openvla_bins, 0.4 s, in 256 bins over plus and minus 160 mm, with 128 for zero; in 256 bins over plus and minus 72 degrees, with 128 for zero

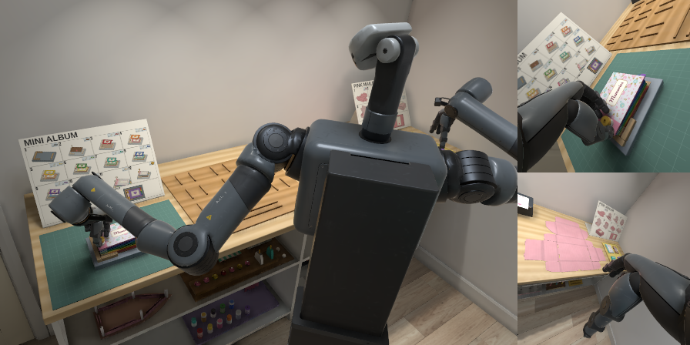R 617 -121 1246, -7 85 52, 21 -50 84, 96, tips 17 -13 122, 29 106 123, 6 107 125, -18 107 121. L -467 193 1081, -7 85 51, 7 52 -85, 25, tips 17 -26 123, 25 -67 124, 6 -67 124, -13 -40 67. Base. Camera 847, 7 -85 -52

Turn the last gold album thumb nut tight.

128 128 128 128 128 128 255 128 128 128 128 128 128 128 128 128 128 128 128 127 127 128 134 57 84 66 128 128 128 128 128 128 128 128 128 128 128 128 128 128 128
